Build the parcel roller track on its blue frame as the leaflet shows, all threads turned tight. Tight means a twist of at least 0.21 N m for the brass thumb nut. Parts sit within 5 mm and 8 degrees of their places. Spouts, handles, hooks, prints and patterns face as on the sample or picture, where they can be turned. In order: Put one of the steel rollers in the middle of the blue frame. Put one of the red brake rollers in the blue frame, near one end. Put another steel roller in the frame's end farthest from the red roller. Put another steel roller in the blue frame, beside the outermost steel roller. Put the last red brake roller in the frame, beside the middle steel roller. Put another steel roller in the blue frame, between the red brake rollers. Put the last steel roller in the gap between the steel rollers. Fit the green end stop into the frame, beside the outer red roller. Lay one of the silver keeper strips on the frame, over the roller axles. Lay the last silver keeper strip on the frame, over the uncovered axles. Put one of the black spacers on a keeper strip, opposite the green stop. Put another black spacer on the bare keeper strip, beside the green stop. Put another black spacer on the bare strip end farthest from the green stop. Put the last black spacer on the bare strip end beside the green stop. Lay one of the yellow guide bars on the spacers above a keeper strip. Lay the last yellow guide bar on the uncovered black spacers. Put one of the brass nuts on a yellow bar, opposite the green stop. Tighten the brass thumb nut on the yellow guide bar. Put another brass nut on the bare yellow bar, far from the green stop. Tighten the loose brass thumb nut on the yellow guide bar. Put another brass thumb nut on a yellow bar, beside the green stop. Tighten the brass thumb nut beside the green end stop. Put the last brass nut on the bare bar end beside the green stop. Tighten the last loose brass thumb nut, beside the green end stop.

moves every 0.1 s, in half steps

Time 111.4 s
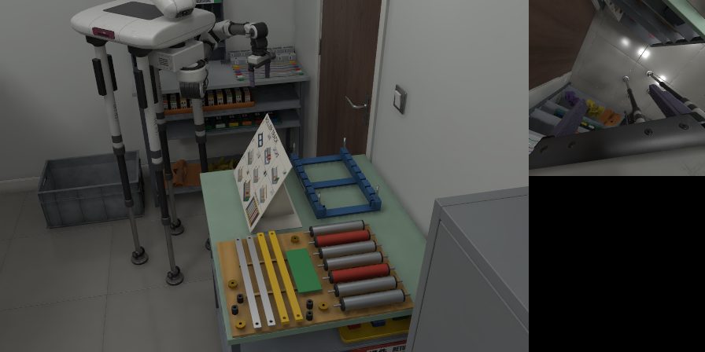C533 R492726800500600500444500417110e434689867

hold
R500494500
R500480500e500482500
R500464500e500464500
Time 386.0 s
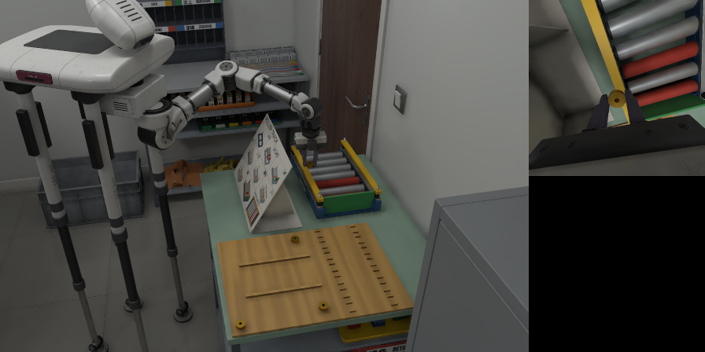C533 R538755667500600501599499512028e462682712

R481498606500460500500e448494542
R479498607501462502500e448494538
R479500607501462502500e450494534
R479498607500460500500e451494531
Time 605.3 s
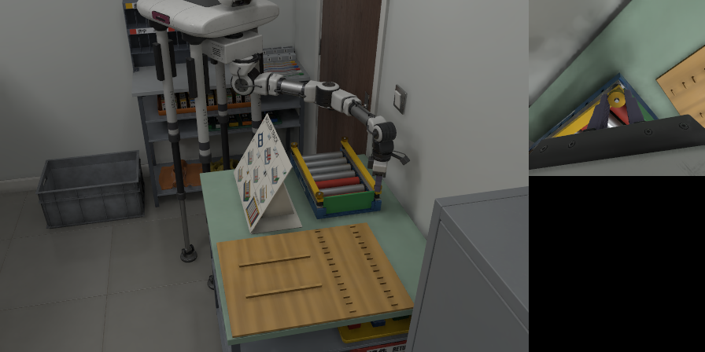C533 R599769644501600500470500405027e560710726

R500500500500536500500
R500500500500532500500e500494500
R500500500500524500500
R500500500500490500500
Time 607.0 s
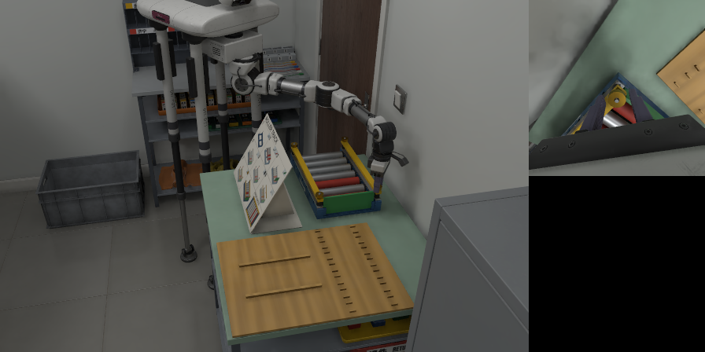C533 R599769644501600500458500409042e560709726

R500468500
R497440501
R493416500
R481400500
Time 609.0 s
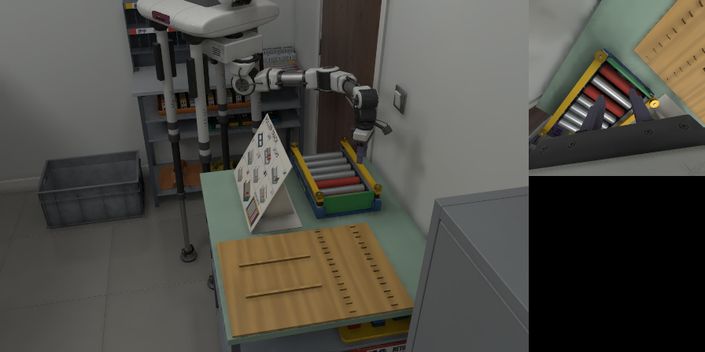C533 R582738644500600500458500409042e561695732

done
